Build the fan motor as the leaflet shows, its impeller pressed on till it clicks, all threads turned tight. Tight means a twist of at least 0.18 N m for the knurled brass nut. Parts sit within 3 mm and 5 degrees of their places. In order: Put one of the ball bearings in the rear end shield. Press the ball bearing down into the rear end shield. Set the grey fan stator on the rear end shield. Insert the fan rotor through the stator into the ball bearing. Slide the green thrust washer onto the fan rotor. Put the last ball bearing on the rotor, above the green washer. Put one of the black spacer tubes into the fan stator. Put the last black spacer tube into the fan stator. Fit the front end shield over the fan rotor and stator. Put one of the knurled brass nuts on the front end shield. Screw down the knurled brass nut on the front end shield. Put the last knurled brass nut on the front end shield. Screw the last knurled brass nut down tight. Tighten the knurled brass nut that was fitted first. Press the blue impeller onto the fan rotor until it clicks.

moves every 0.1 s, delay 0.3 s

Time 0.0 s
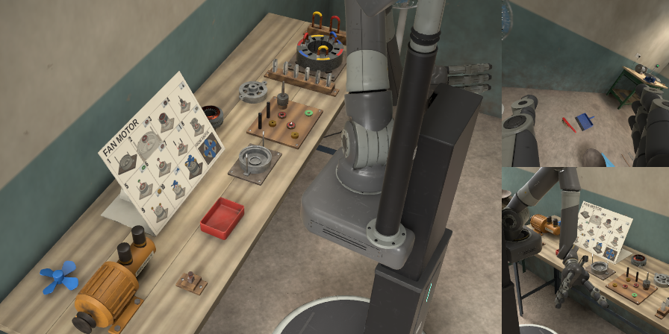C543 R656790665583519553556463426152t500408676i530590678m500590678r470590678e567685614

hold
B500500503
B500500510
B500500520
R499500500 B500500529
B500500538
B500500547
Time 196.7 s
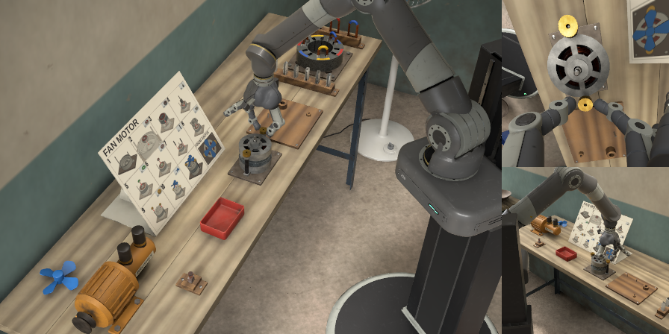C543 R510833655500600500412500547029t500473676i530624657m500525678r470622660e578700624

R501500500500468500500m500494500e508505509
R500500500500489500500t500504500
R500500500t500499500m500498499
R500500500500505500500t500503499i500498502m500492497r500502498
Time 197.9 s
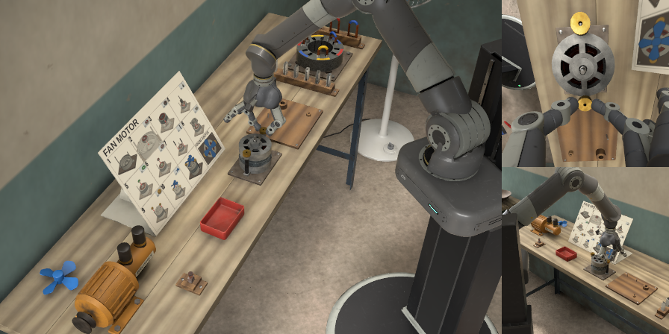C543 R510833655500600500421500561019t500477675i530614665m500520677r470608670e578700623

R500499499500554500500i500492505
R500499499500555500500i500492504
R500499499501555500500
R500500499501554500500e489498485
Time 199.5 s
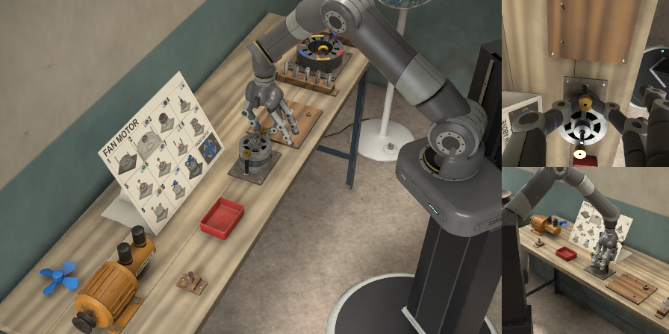C543 R510833655500600500592500460019t500477675i530595676m500520678r470600674e558698598

R499499500500498500500t500499500m500501500
Rt500498500m500502500
R500500500500496500500t500496500m500502500
R500500500500478500500t500497500e508498511
R501500500500457500500t500499500
R501500501500447500500
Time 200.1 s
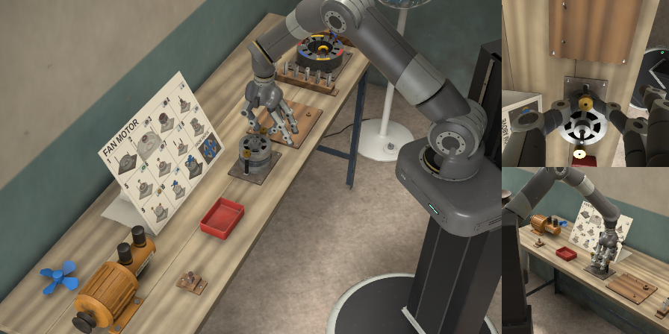C543 R510833655500600500592500461023t500476675i530595676m500523678r470601675e558698598

R500500499500445500500i500502499m500501500r500501499
R500500499500445500500t500500501i500515492r500510494
R501500500499446500500i500517491r500515490e514500519
R501500500499446500500t500499501i500516490r500516489
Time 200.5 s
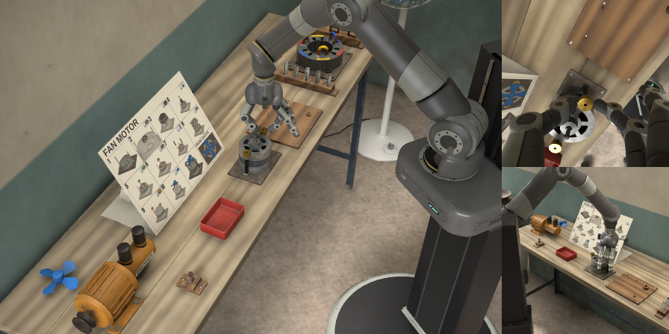C543 R510833655500600500599500515026t500474675i530595676m500524678r470601675e562697604

R500500500500446500500t500499500i500513490r500512491
R500500499500446500500i500511491r500510492e513502516
R500500500500446500500i500510492r500507494
R501500501500446500500i500507495
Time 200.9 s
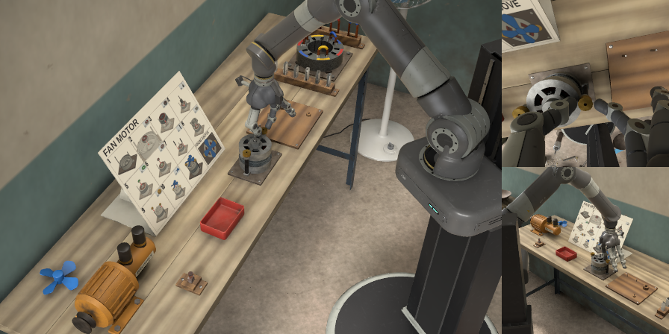C543 R510833655500600500546500589028t500474676i530612667m500525678r470615665e569697612

R500500500500446500500i500504497e513504516
R500500499500446500500r500503497
R500499500500446500500
R500500500500446500500i500502498
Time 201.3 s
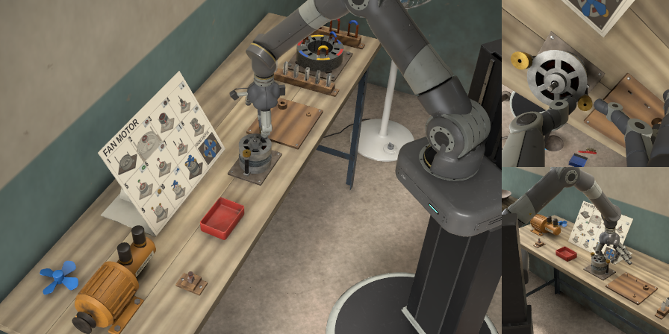C543 R510833655500600500465500594028t500473676i530624658m500525678r470622659e574698619

R500500500500446500500
R501500500500446500500e512507515
R500500500500449499500t500504500i500503497m500495500
R500500500500468499500t500505500m500494500
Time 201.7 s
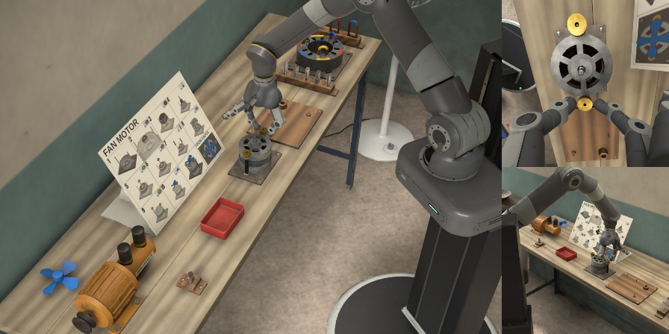C543 R510833655500600500407500537028t500473676i530622660m500525678r470622659e579700625

R500500500500489500500t500505500
Rt500503499i500502498m500495498r500502498
R500500500500505500500t500506497i500499500m500489495r500499501
R500500500500524500500t500510496i500495504m500483493r500495504
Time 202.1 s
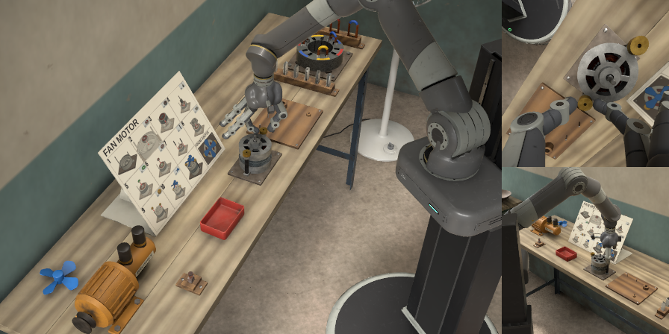C543 R510833655500600500402500480023t500475676i530622660m500522679r470622659e582702628

R500500500500544500500i500493505r500492506
R500499499500553500500i500494504m500484494r500491507e491495490
R500499499500555500500t500510497i500496503m500483494r500492506
R500499500500555500500i500499500r500492505
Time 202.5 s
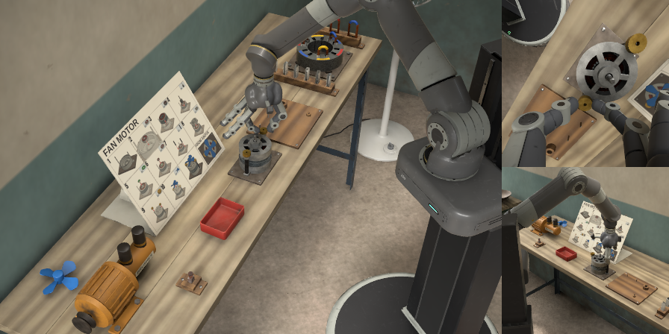C543 R510833655500600500400500503020t500477675i530615665m500520678r470619662e580701626

R500499500500555500500i500501499r500494504
R500500499500554501500r500495503
R500499499500554500500r500494503e491496487
R500499499500554500500
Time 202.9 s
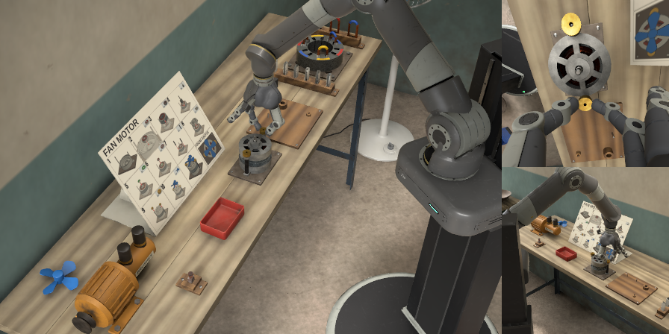C543 R510833655501600500428500569019t500477675i530607671m500520678r470610669e576699622

R500500499500555500500
R500499500501555500500r500495502
R500499500501554500500e488498485
R500500499500554500500i500505497m500483493r500495502
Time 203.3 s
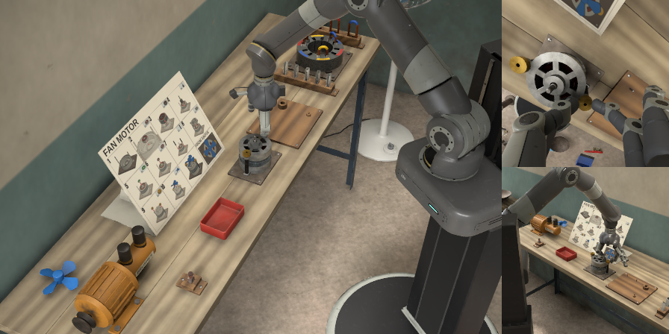C543 R510833655500600500513500599019t500477675i530603673m500520678r470602673e570697614

R500500500500554500500
R499499500500555500500
R499499499500555500500e487502484
R500500500500554500500
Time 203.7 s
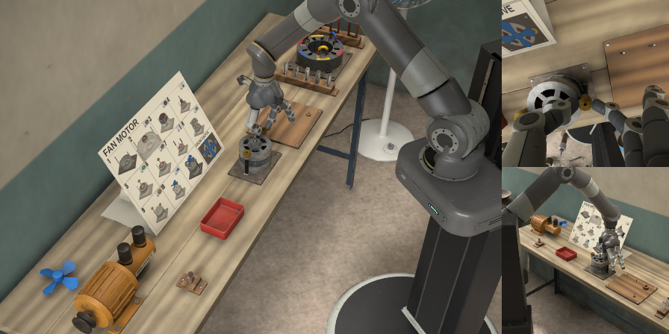C543 R510833655500600500582500557019t500477675i530604673m500520678r470597675e564697607

R500499500500550499500t500507497m500487495r500499501
R500499500501530499500t500503499m500495499r500499500
R500500500501510500500t500499500m500501500r500501500
Rt500498500m500502500r500501500
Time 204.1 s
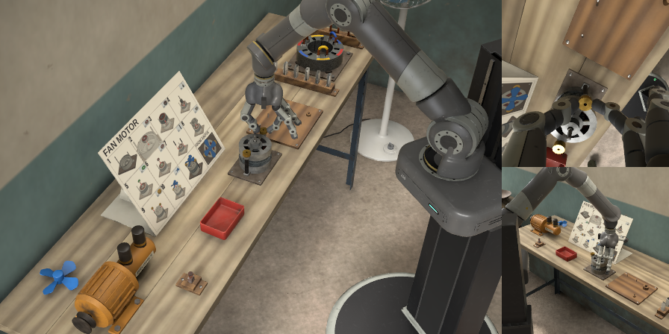C543 R510833655500600499598500478019t500478675i530608670m500520678r470596675e559698600

R500500500500497500500t500496500m500503500
R500500500500478500500t500497500e507498510
R500500500500458500500r500499500
R501499501500450500500i500504497r500508496
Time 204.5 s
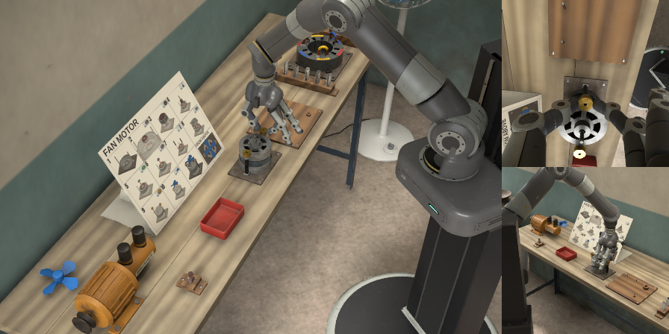C543 R510833655500600500592500462023t500476676i530608670m500523678r470597676e558698599

R500500499500448500500i500507495r500516491
R500500499500448500500r500517490e514499518
R500500500500448500500i500512490r500515490
R500500501500448500500r500513490
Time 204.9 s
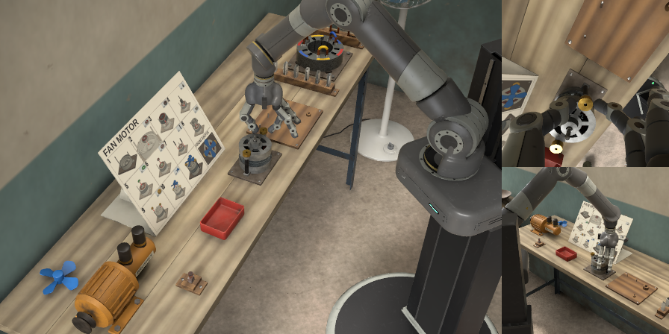C543 R510833655500600500599500512027t500474676i530608670m500524678r470597675e562697603

R500500499499449500500i500509492r500510492
R500500499499449500500t500499500r500507494e513502517
R501500500500448500500
R501500500500449500500i500507494
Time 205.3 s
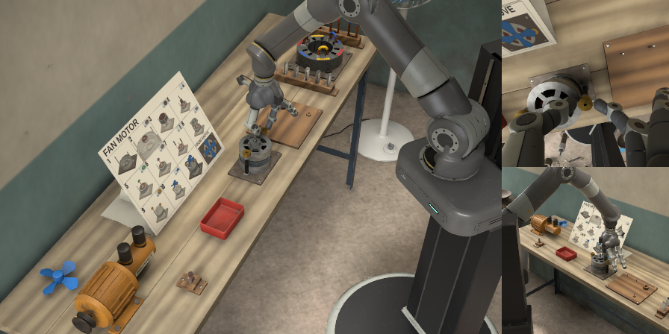C543 R510833655500600500552500585028t500473676i530616665m500524678r470619662e568697612

R500500500500452500500i500507494r500502499
R500500500500470500500
Ri500505496
hold
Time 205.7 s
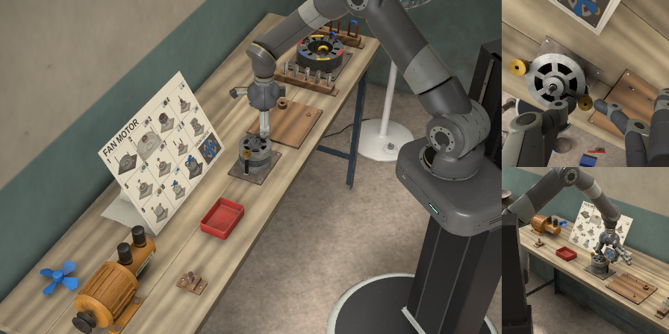C543 R510833655500600500477500597028t500473676i530619662m500524678r470624658e573698618

Ri500501499
Rt500504500m500495499
R500499500500500500500
R500499500500499500500t500504500m500495500
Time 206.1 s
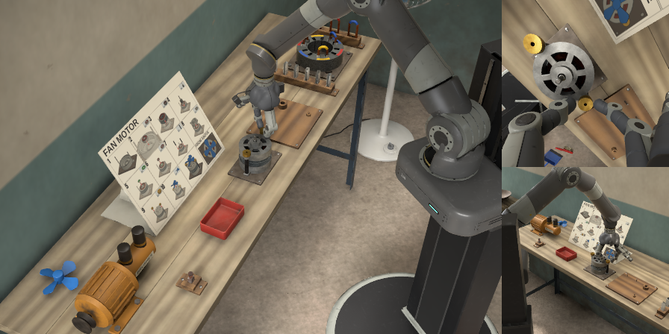C543 R510833655500600500460500592028t500473676i530625657m500524678r470623659e574698618

Rt500499500m500499500
R500500500500504500500t500503499i500498502m500493498r500500499e502501502
R500500500500523500500t500508497i500494505m500486494r500497503
R500500500500542500500t500511496i500493506m500482493r500493506
